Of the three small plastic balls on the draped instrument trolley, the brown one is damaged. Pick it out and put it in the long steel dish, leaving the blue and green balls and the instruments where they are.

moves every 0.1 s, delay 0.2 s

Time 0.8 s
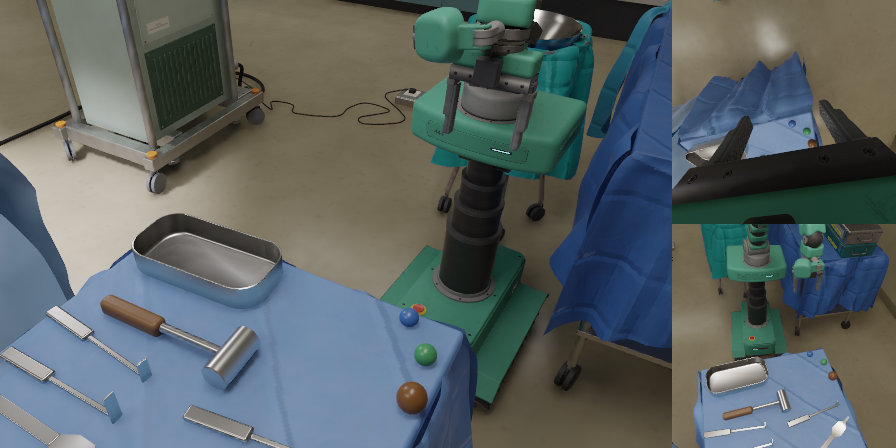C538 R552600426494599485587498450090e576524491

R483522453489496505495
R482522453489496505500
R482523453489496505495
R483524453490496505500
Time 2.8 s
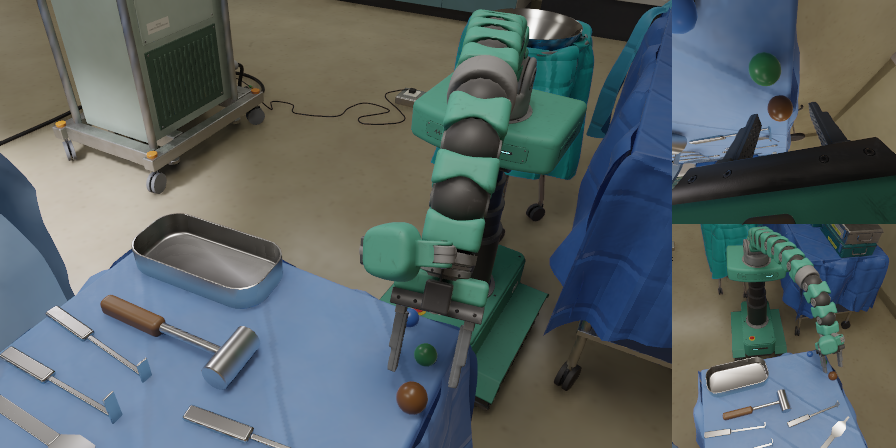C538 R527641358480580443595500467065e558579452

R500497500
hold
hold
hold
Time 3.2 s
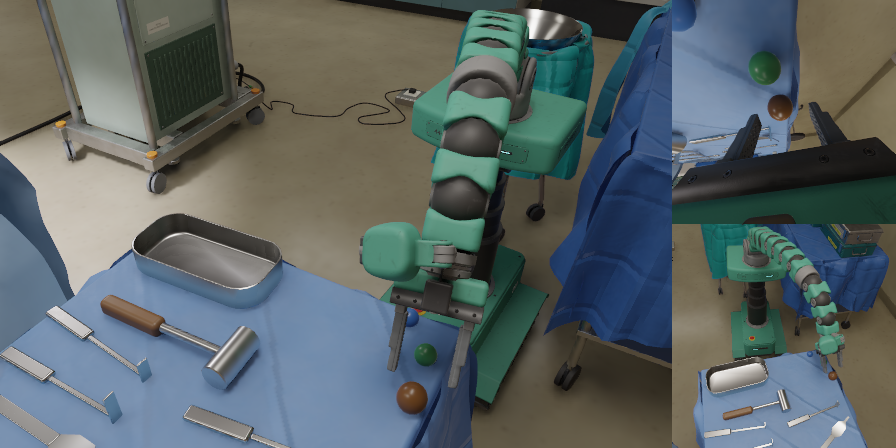C538 R527641358480580443595500467065e558579452

R497503497
R493508493
R492513490
R494511490
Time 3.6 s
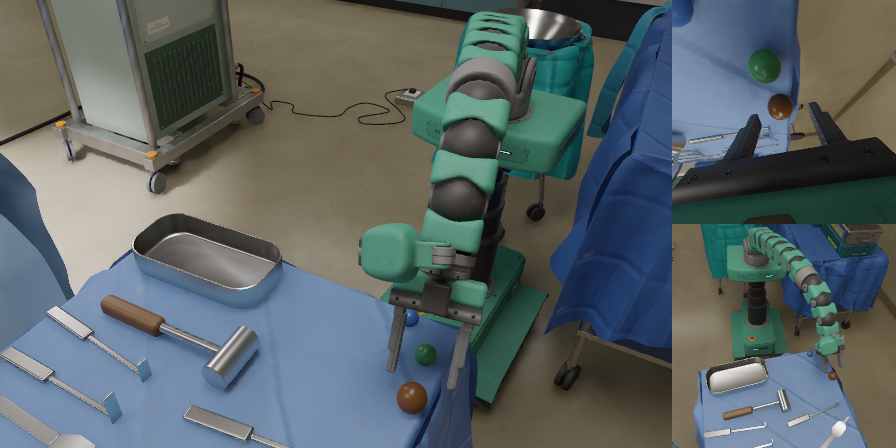C538 R525643356480580443595500467065e556583451

R497509493
R499504496
R501502499
hold
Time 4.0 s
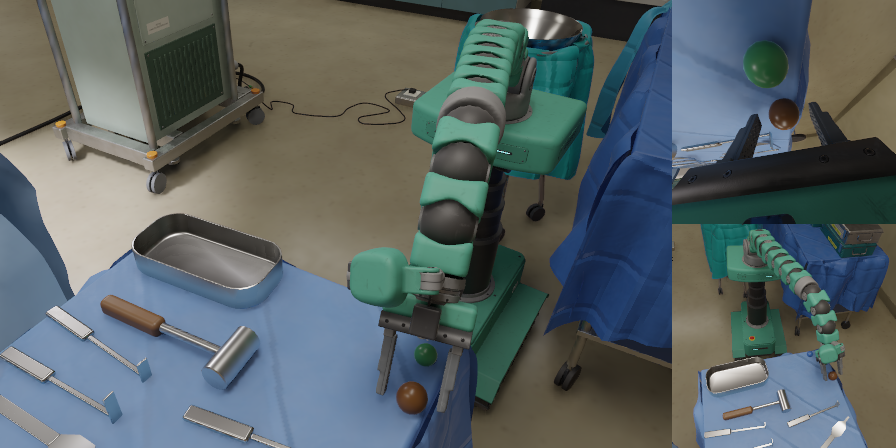C538 R523647353480580443595500467065e555593448

hold
R500497500500499500460
R500498500500499500460
R500498500500500500460
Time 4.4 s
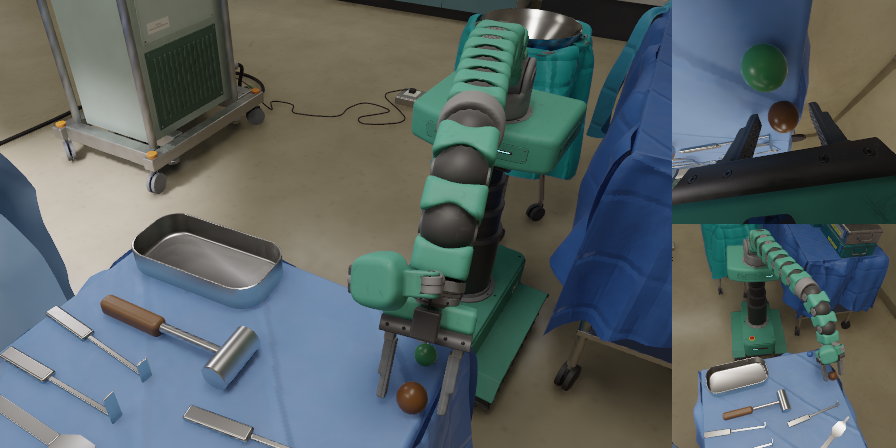C538 R523647353481580443595500468059e554594448

R501497501500500500490
R500498501500500500490
R500498501499500500490
R501498500
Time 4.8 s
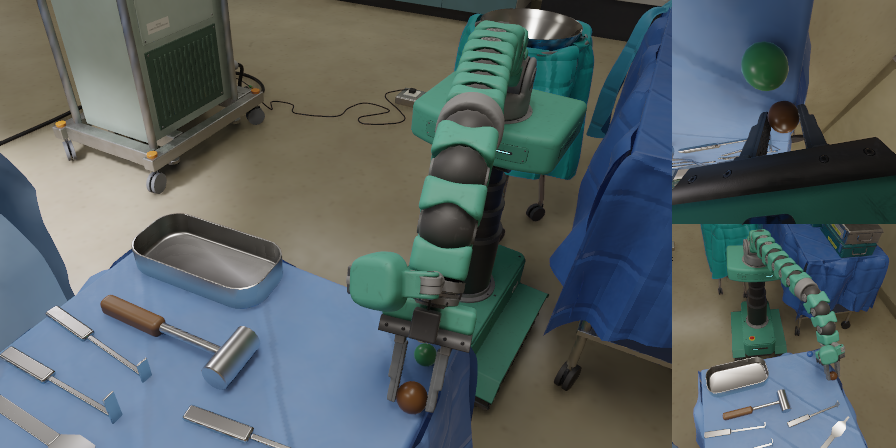C538 R523647353481580443595500468037e554594448

R501497500500500500500
hold
hold
hold
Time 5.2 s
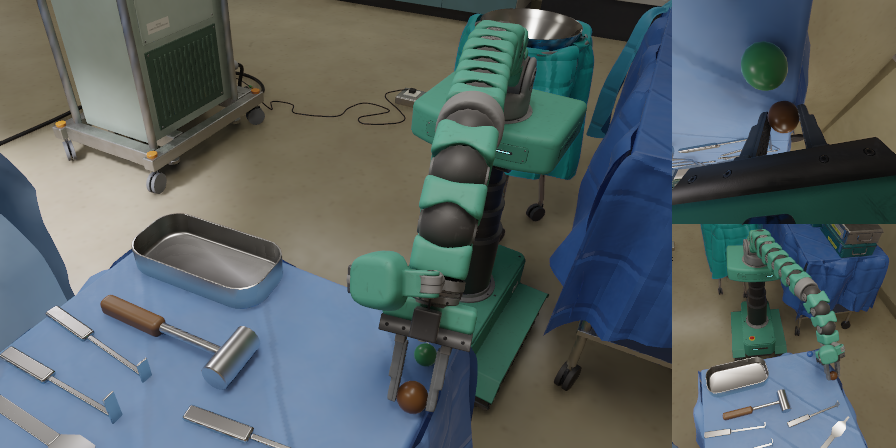C538 R523648353481580443595500468037e554594448

hold
R500492501
R499485502
R495476505
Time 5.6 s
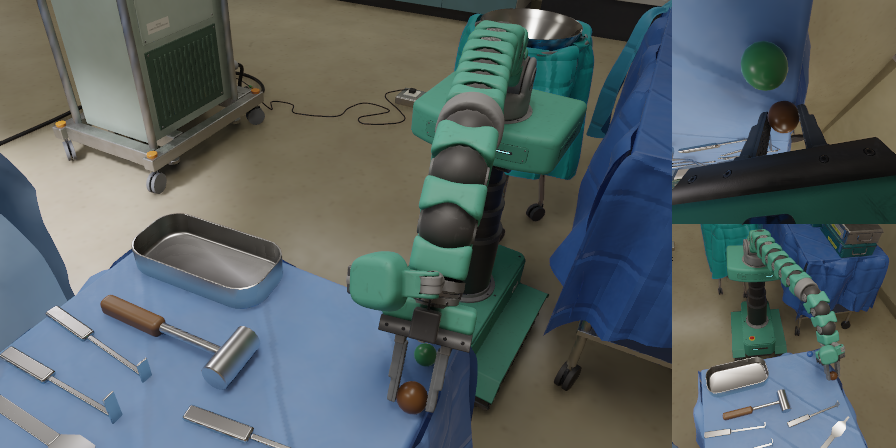C538 R523647353481580443595500468037e554594448

R491474508
R490478509
R492487507
R496493504
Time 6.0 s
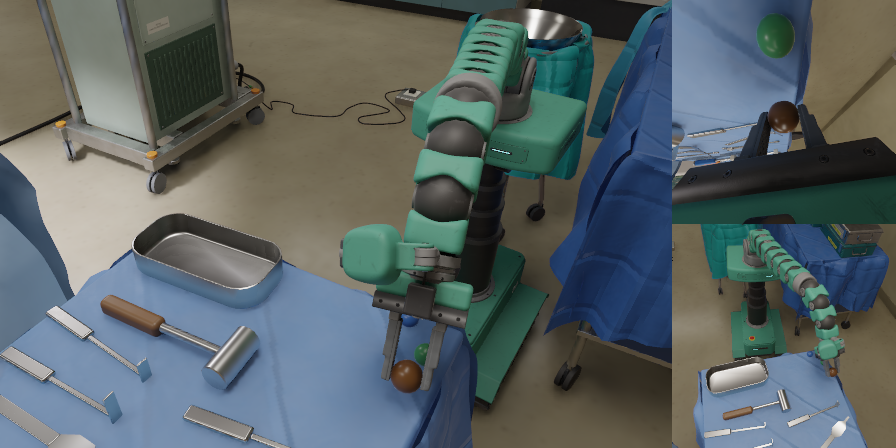C538 R520637355481580443595500468037e552588450

R499496502
hold
hold
R493493506500501500500
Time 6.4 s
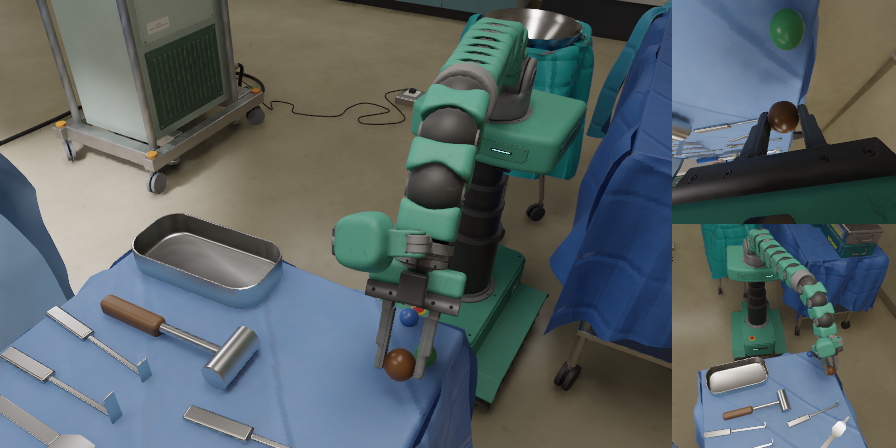C538 R519636356481580443595500468037e552586451

R485488513
R473484524500503500500
R465486531501505500500
R457490535500506500500
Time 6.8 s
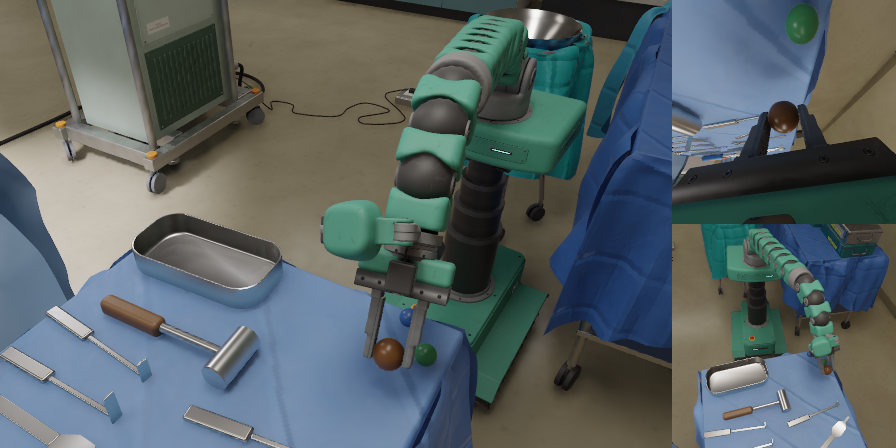C538 R513633361480580444594500466037e549579455

R457496537501505500500
R456498538501505500500
R457497536501506500500
R457500537501506500500
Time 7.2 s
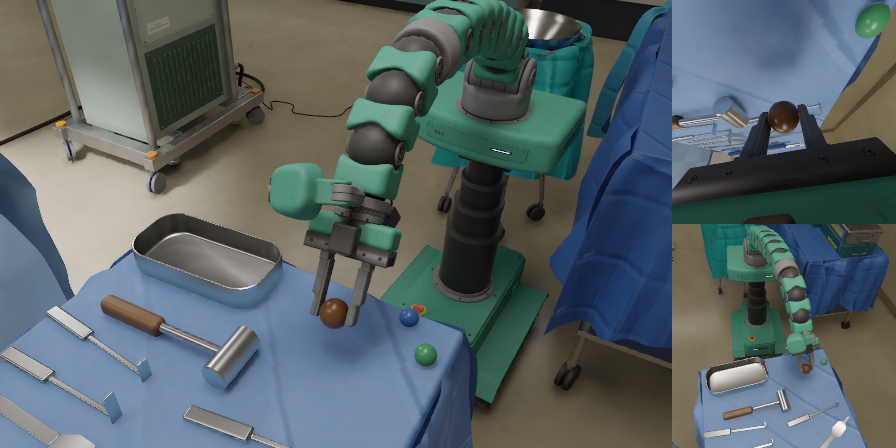C538 R494630376475580445591500459037e540569464

R456497536501506500500
R457496537501506500500
R457499537501506500500
R457499537500505500500
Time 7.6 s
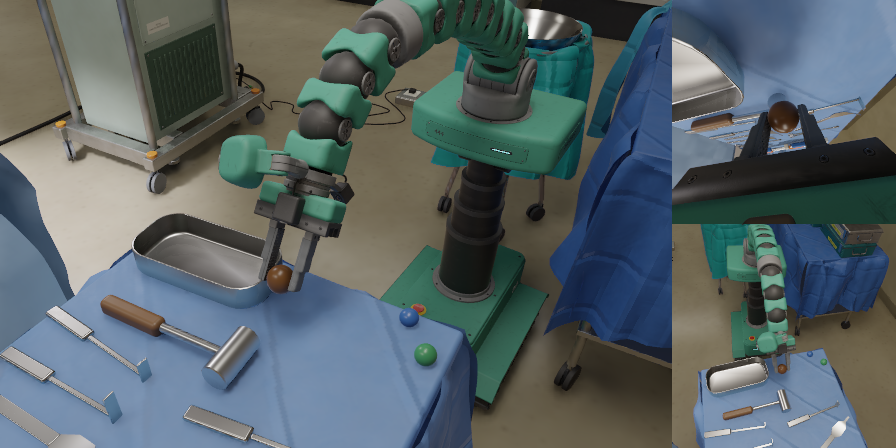C538 R476630392471581449587500451037e530566473

R458500536500505500500
R458504535500505500500
R462510533501504500500
R470518526
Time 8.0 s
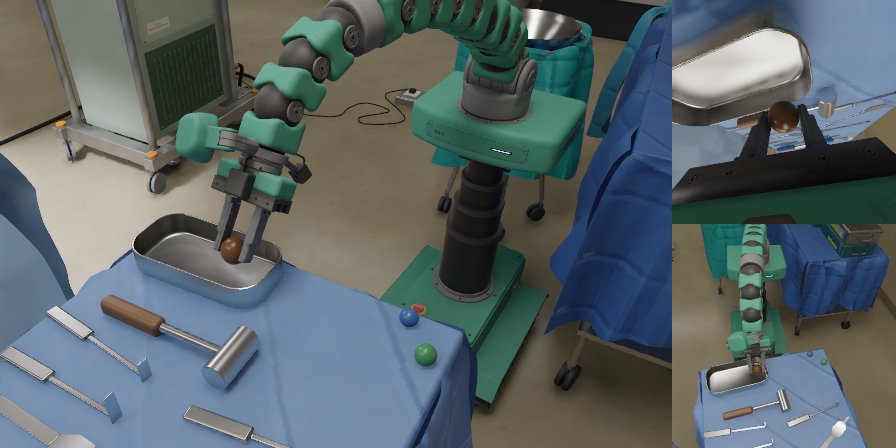C538 R458631407468581451583499445037e519566482

R478523519
R488524511
R494521507
R499515503
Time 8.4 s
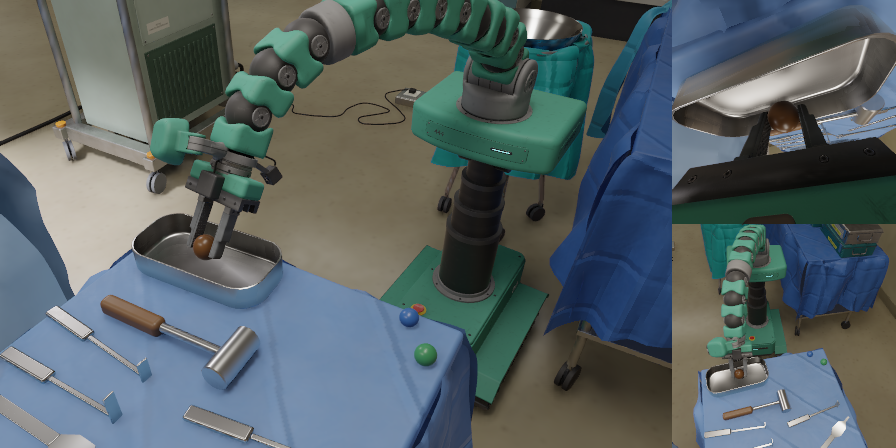C538 R448641415467581452582500443037e512572486

R499510502
R500504501
hold
hold
